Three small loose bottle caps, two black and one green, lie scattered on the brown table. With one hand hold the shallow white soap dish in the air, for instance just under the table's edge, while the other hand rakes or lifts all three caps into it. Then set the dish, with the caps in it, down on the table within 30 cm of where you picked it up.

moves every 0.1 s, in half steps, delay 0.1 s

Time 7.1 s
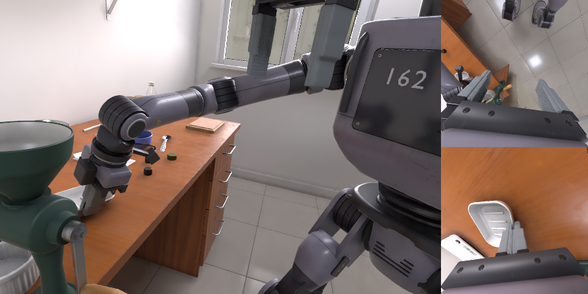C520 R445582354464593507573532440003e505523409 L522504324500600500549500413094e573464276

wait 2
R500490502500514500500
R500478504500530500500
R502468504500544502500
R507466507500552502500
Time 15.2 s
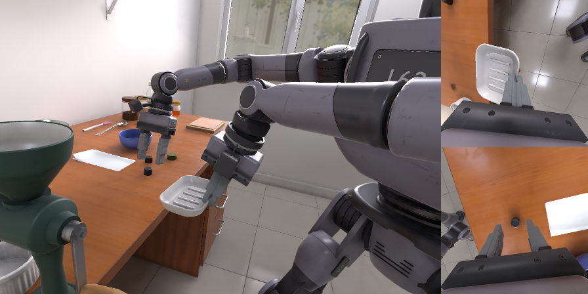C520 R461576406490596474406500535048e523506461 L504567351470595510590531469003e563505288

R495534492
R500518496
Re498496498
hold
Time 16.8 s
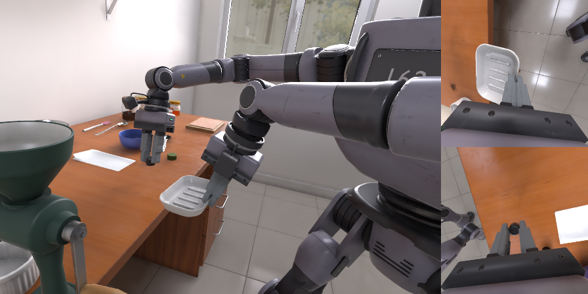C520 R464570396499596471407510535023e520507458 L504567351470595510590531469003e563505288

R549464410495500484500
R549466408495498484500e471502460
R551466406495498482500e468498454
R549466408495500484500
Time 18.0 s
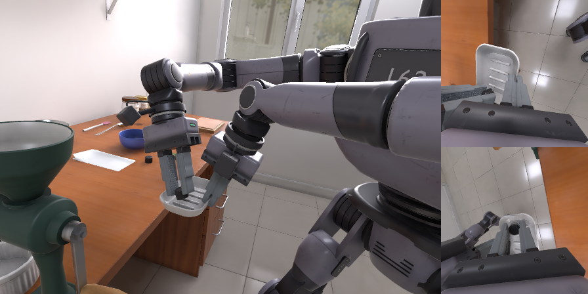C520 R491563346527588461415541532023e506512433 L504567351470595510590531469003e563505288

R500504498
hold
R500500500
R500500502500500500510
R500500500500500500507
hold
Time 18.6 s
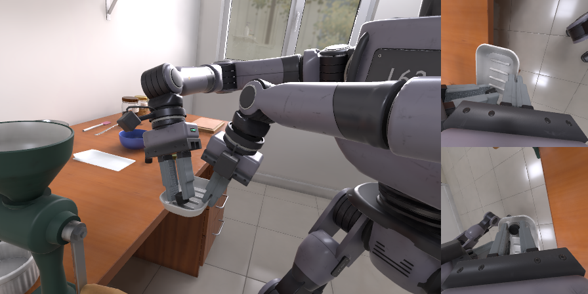C520 R491564345528588461415541532023e506513432 L504567351470595510590531469003e563505288

hold
R496492506
R489470515
R480456530502500504500
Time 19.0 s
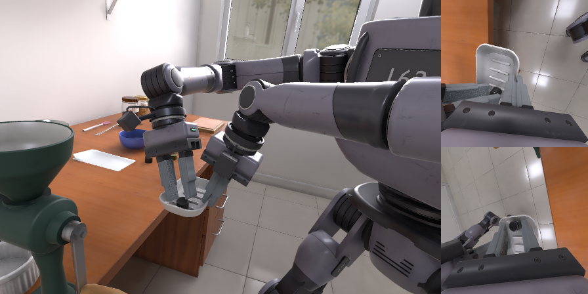C520 R491564346528588461415541532030e506513432 L504567351470595510590531468003e563505288

R470462557505500510500
R464482579505500514519
R461504589503500514500
R459520594505500514500
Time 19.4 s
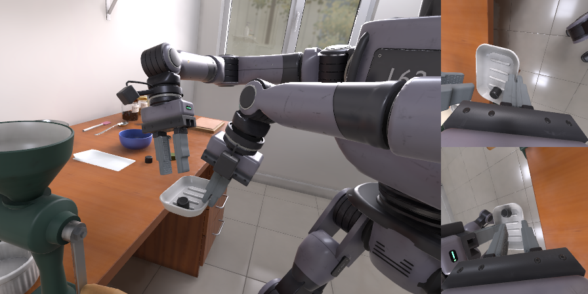C520 R485556357522590463412535534030e509508440 L504567351470595510590531469003e563505288

R459524594505500514500
R462524595505500514500
R462524595505500514500
R459526594505500514500
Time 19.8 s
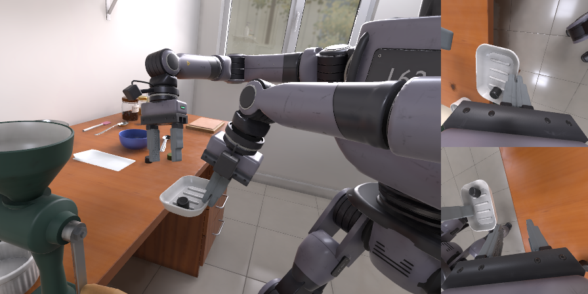C520 R476561379512593466409524534049e516507452 L504567351470595510590531469003e563505288

R459524594503500514500
R460524596503500514500
R460524596505500514500
R459524594505502514500
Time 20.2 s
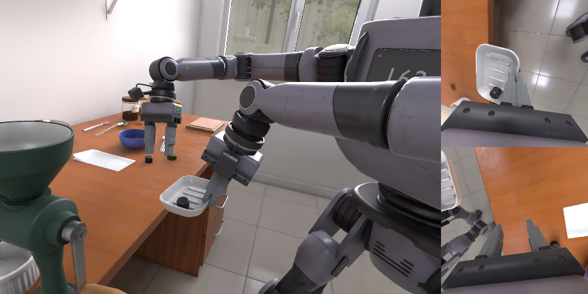C520 R467566400502595469407513535049e523505461 L504567351470595510590531469003e563505288

R461524591505502514500
R465520585505500512500
R471516567503500510500
R483510541502500506500
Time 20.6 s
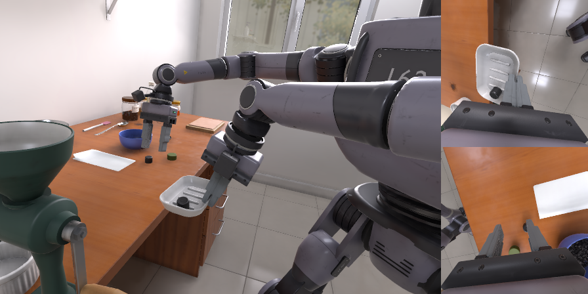C520 R459571421493596473406503535049e527503465 L504567351470595510590531469003e563505288

R491504519
hold
hold
hold
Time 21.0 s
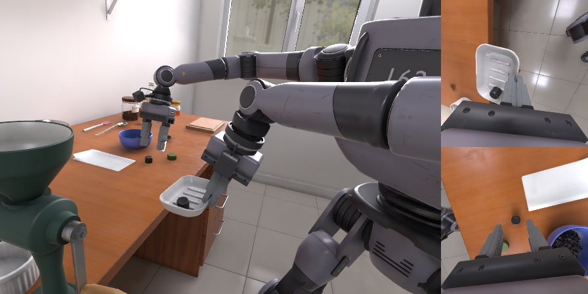C520 R457573427491596474406500535049e528503465 L504567351470595510590531469003e563505288

hold
R496520494
R491542493
R491548491
R495538490e489504489
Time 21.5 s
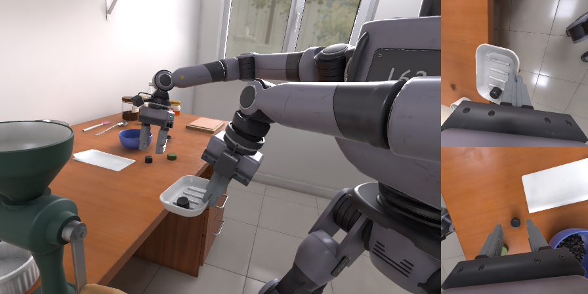C520 R456577426491596475406500535049e526505464 L504567351470595510590531469003e563505288

R498522494e496498494
R498504498
hold
R500500500500500500460
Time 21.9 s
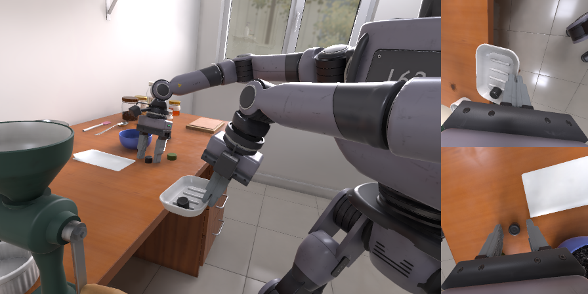C520 R455583424491596475406500535049e524506462 L504567351470595510590531469003e563505288

R500500500500500500460
R500500500500500500460
hold
R500498500500500500463
hold
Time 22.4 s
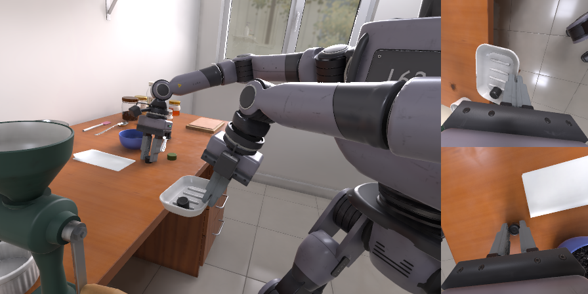C520 R455583424491596475406500535023e524506462 L504567351470595510590531469003e563505288

R500494500
R504472496498500496500
R511448485497500492500
R527440458497500488500
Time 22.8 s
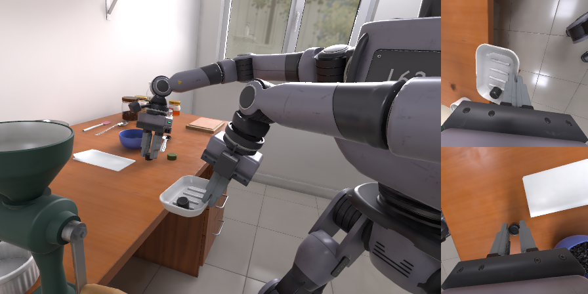C520 R456578424492596473406502535023e525505462 L504567351470595510590531469003e563505288

R540446429495500486500
R547458414495500484500
R551468408495500484500
R551472406495500486500
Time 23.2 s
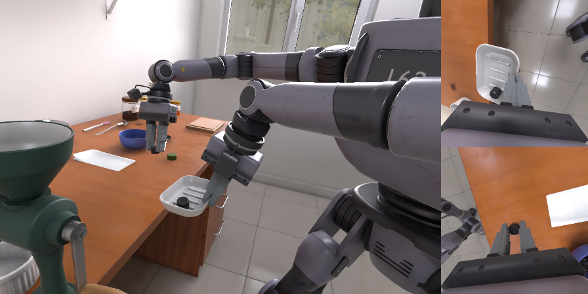C520 R464567407502595470407513535023e524504462 L504567351470595510590531469003e563505288

R553472407497498486500
R553470405495498486500
R551470408495500486500
R551472408495500486500
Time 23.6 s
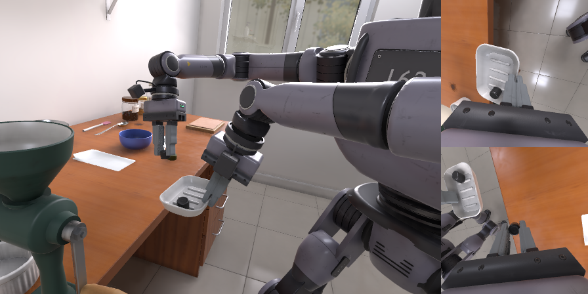C520 R476561386512594467409524534023e519505457 L504567351470595510590531469003e563505288

R551472406495500486500
R551474406495500486500e468502452
R549484410497500486500
R542510426495500486500
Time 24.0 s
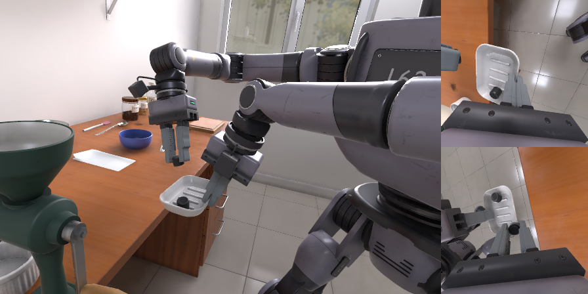C520 R487555365521590463412534534023e513506448 L504567351470595510590531469003e563505288

R534538449495500488500
R522544470
R513536481
R505520492
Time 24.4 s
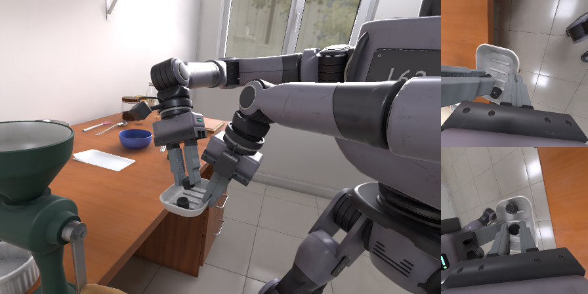C520 R493562354527588461415541533023e509510441 L504567351470595510590531469003e563505288

hold
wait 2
R500500500500500500510
R500500500500500500507
hold
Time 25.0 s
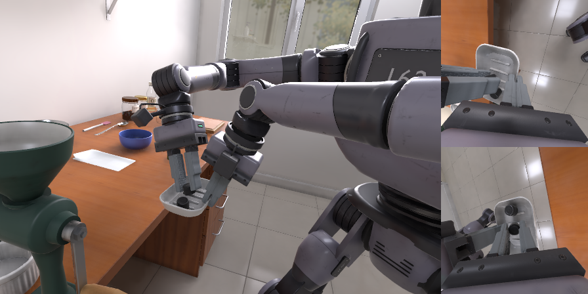C520 R494564353527588461415541533023e509511440 L504567351470595510590531469003e563505288

hold
R500496502
R493476511
R484456523500500502500
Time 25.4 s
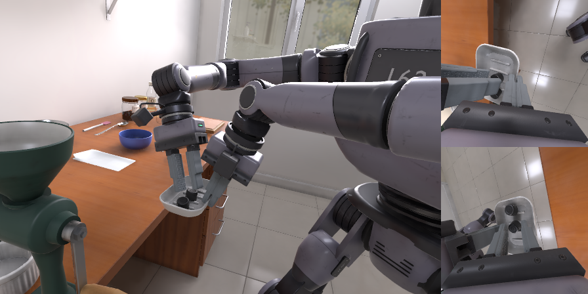C520 R493563354527588461415541533030e509511440 L504567351470595510590531469003e563505288

R478460548503500508500
R474474574505500512525
R475498590505500514500
R478518596503500514500
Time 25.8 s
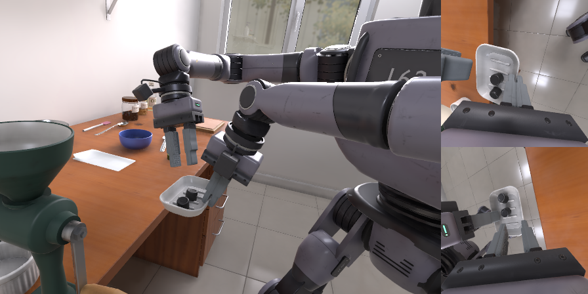C520 R488556367521591463412534534030e512507447 L504567351470595510590531469003e563505288

R478526598503500512500
R478526600505500514500
R478524598505500514500
R478524598505500512500
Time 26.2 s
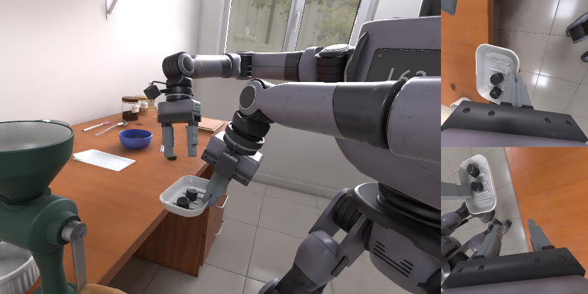C520 R484561389512593466409524535055e523504461 L504567351470595510590531469003e563505288

R476526600505500514500
R478526598505500514500
R478526600505500514500
R478526598505502514500
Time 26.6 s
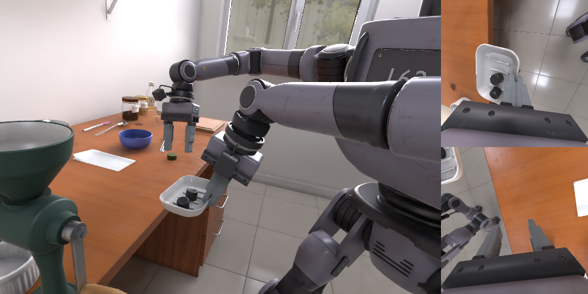C520 R479567411502595470407513535055e533499470 L504567351470595510590531469003e563505288

R478524596503502514500
R477522592503500514500
R484518574505500510500
R488512551502500506500
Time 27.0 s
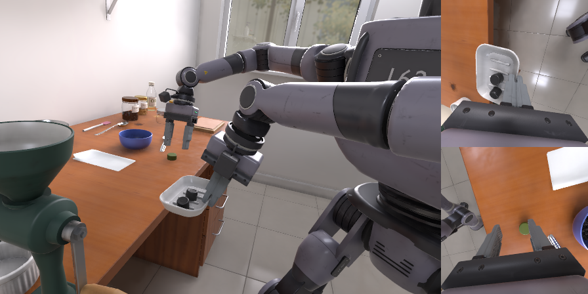C520 R474572433492596473406502535055e540495474 L504567351470595510590531469003e563505288

R494506527502500504500
hold
R500500500
hold
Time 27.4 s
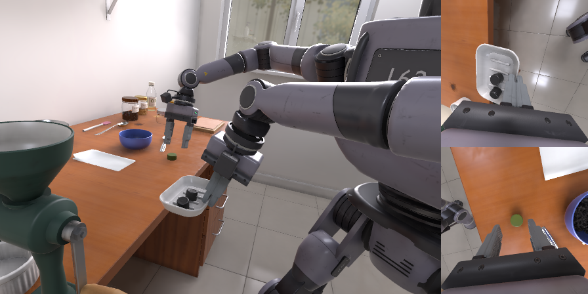C520 R473573438490596475406500535055e542494475 L504567351470595510590531469003e563505288

R498504498
R494520494
R487536491
R489540491
R493536491
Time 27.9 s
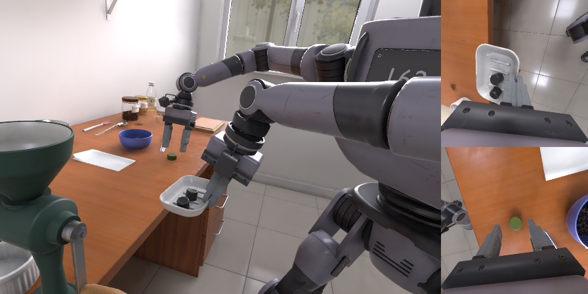C520 R472577437490596475406500535055e539496474 L504567351470595510590531469003e563505288

R498522494
hold
hold
R500498500500500500460
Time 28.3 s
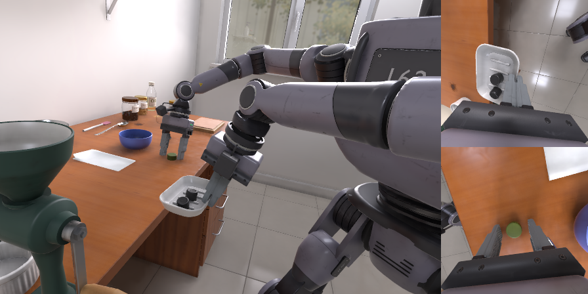C520 R471582435490596475406500535055e537498472 L504567351470595510590531469003e563505288

R500498500500500500460
R500500500500500500460
hold
hold
R500500500500500500470
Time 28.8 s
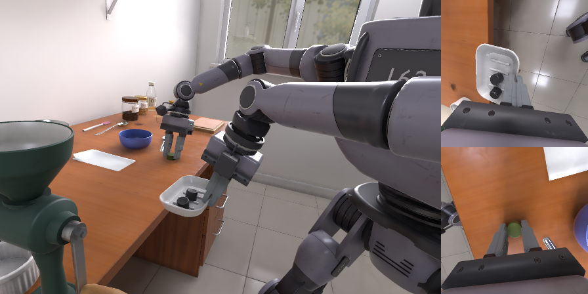C520 R471582435490596475406500535030e537498472 L504567351470595510590531469003e563505288

R502494500
R504472494498500496500
R507448483497500492500
R517440457497500490500
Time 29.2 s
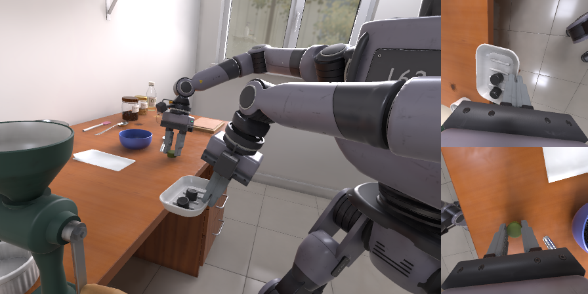C520 R471578434492596474406502535030e537497473 L504567351470595510590531469003e563505288

R526444428495500488500
R533456409495500486500
R534466401497500486500
R534470403497498488500
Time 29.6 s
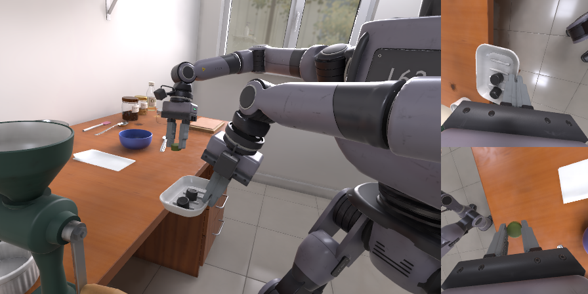C520 R477567417500596471407511536030e537497472 L504567351470595510590531469003e563505288

R534470401495498488500
R534470401495500486500e460516471
R534472401497500486500e455514463
R534470401497500488500e455512460
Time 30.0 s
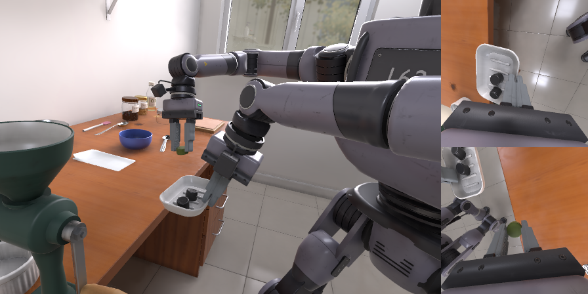C520 R484560395510594468409521535030e529501467 L504567351470595510590531469003e563505288

R534472401495500488500
R536474401495500488500
R534484405495500490500
R530512425497500490500
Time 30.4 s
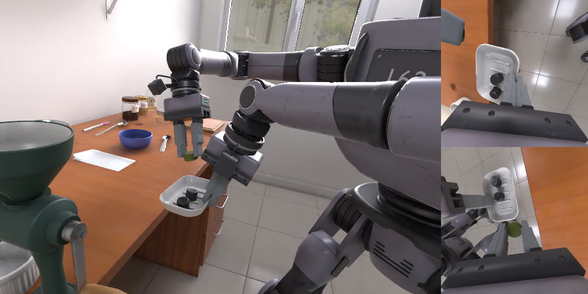C520 R492555372518592465411531534030e519504456 L504567351470595510590531469003e563505288

R524538448497500490500
R516544469
R511536483498500498500
R505520492
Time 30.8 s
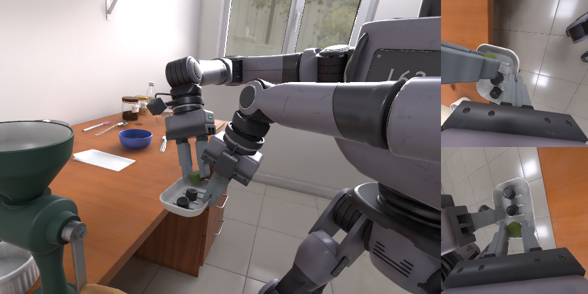C520 R496562362523590463413536534030e513509448 L504567351470595510590531469003e563505288

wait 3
R500500502500500500510
R500500500500500500508
R502500500
hold
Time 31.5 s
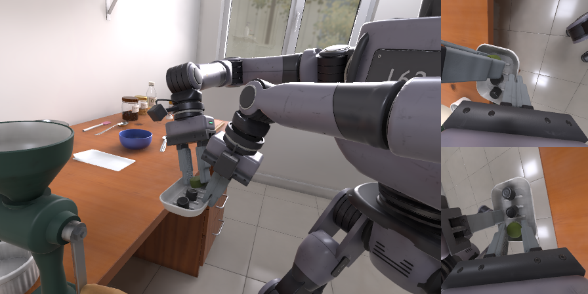C520 R497564361523590463413536533030e513510448 L504567351470595510590531469003e563505288

hold
hold
R496490504
R493470513
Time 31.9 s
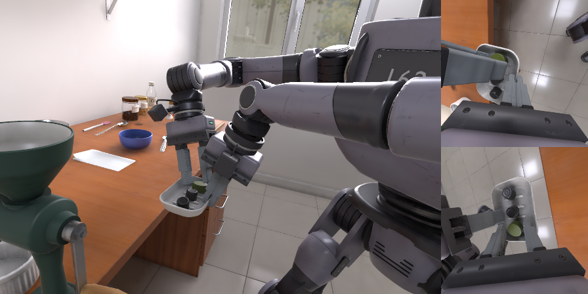C520 R497564361523590463413536533038e513510448 L504567351470595510590531469003e563505288

R483460515506496500500
R475460512518492497500
R462474499528490496480
R446498478530490496500
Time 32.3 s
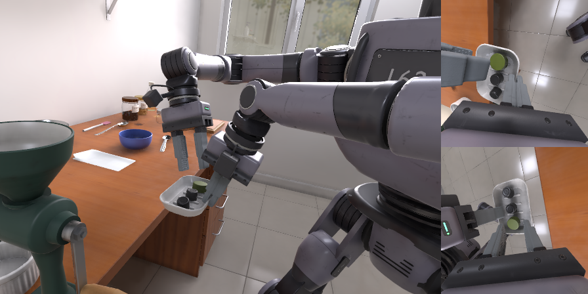C520 R494556364525592469413535533038e511507446 L504567351470595510590531469003e563505288

R447512470524492498500
R462512475518494499500
R477508486510496499500 L500498500
hold
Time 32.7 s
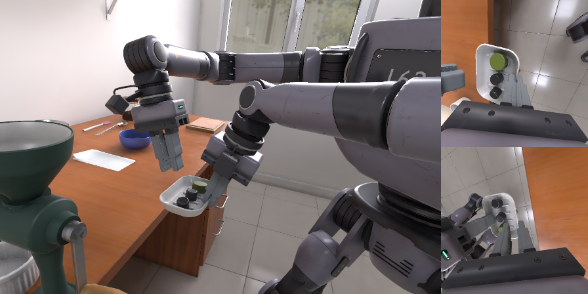C520 R483557359530595488412532534018e504507428 L504567351470595510590531469003e563505288

R498502498502500502500
hold
hold
R506522498
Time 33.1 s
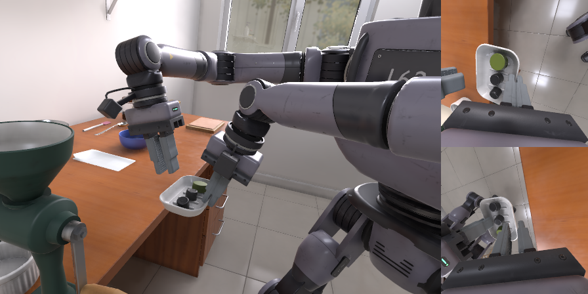C520 R482558358530595490411531534018e503507425 L504567351470595510590531469003e563505288

R512544495
R514550495
R514542495
R508524497
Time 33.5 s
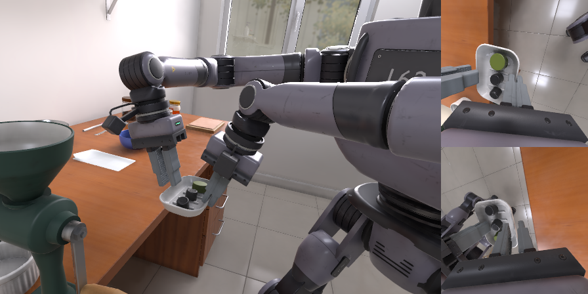C520 R484565358530595490411531534018e504510426 L504567351470595510590531469003e563505288

R502508500
R500500500
R500500500500500500483
hold
hold
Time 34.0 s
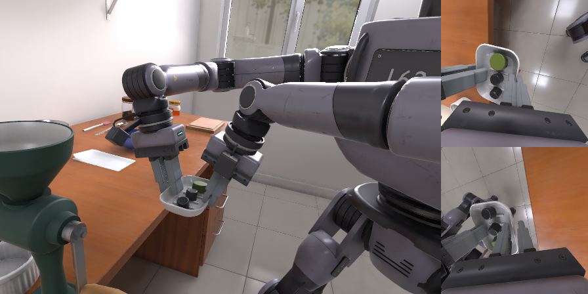C520 R485569357530595490411531534018e504511426 L504567351470595510590531469003e563505288

hold
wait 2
L500498500500500500514
hold
hold
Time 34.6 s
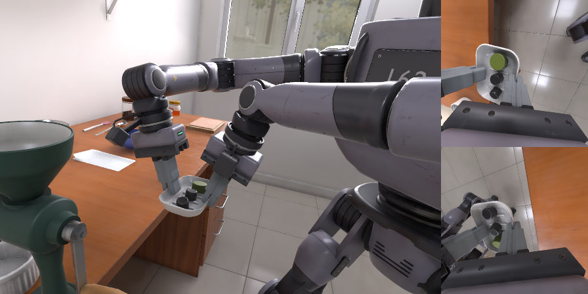C520 R485568357530595490411532533003e504511426 L504567351470595510589532468003e563505288

hold
L502496498
R502498500500500498500 L508478495
L519458492
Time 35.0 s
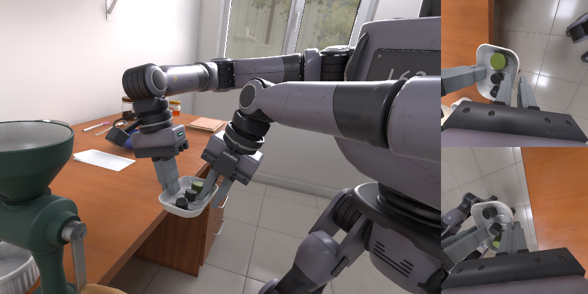C520 R485569357529595490411531534003e504511426 L504566351470595510589532469017e563505287

L543452487
R498498502e498490500 L564456477500500500533
R485500519 L578470470
R471502540 L580484470
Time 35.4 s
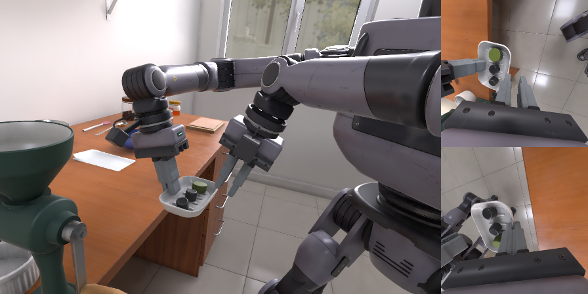C520 R485569358530595490411531534003e504511426 L513557347469595510589532468017e564498279

R459506560 L566490477
R450508572 L547494482
R444508579498500500500 L523498492
R444508579
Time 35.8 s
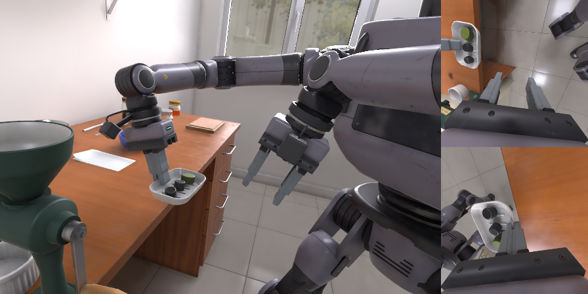C520 R477570370530595490411531534003e505510431 L527554342469595510589532469050e568496269

R444508579498502500500
R444508577
R444512577
R449520570
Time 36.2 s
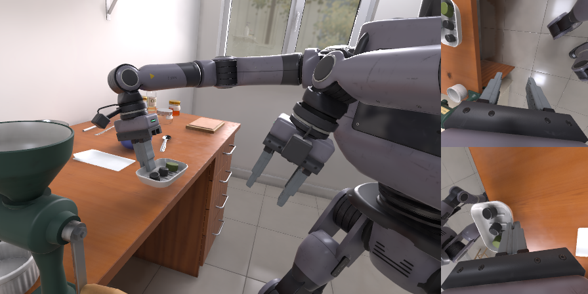C520 R464572388530595489412532534003e507510435 L528554342470595510589532469050e568496268

R469532545500500498500
R489540517
R498536500
R500526498
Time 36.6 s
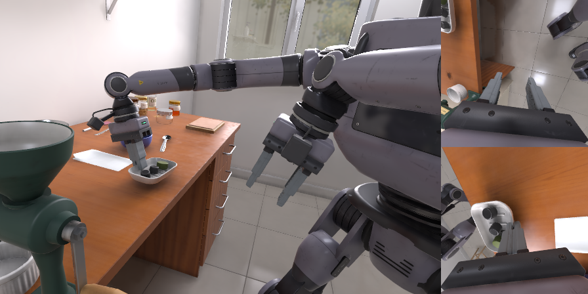C520 R458579398531594489412533534003e506512432 L528554342470595510589532468050e568496268

R500514498
R500504500498500500500
hold
L500500500
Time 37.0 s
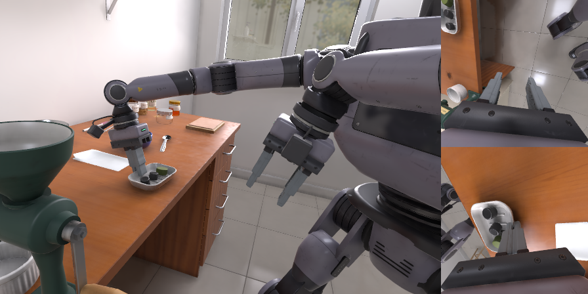C520 R458582398531594489412533534003e506514430 L528554342470595510589532468050e568496268

R500504500500500502513
hold
hold
R500502500
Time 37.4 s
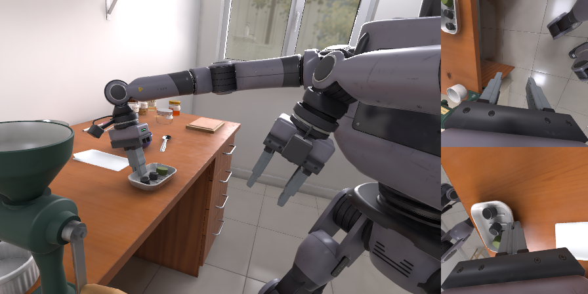C520 R458582398530595489412532534014e506514431 L528554342470595510589532468050e568496268

R498496500
R492478503
R486456505
R477434508
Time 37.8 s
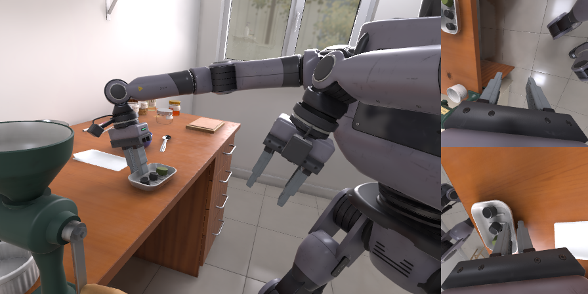C520 R457581399530595489412532534016e506513431 L528554342470595510589532468050e568496268

R471422512500500500534
R467418513
R467422513
R473442510
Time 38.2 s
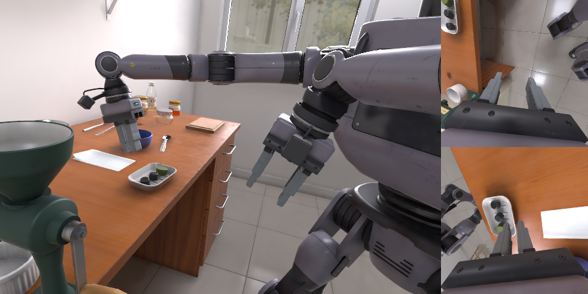C520 R451565401530595488412532534016e503506427 L528554342470595510589532468050e568496268

R482462505
R490480503
hold
hold
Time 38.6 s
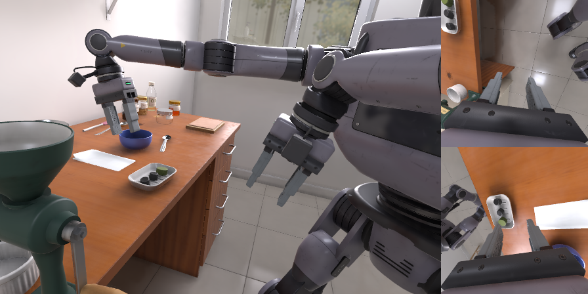C520 R446555402530595488412533534050e501501418 L528554342470595510589532468050e568496268

hold
hold
hold
hold
